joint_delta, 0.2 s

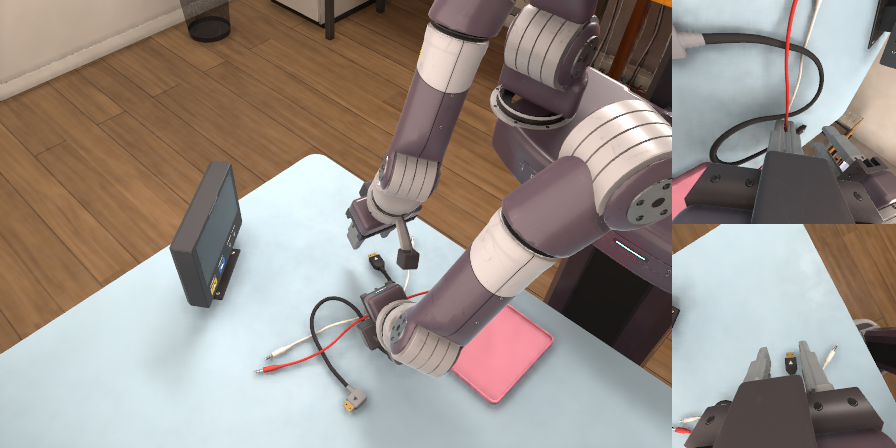R joints -9 6 61 93 -43 34 146, 345 -231 57, -5 -39 -92, -99 14 0, 42. L joints -22 50 27 76 64 49 -38, 418 -116 37, -24 -64 -73, -2 -75 66, 3. Torso joints 695. Base. Camera 741 242 762, -38 -55 -74, -81 58 -1

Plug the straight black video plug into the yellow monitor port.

L500500500500500500500497
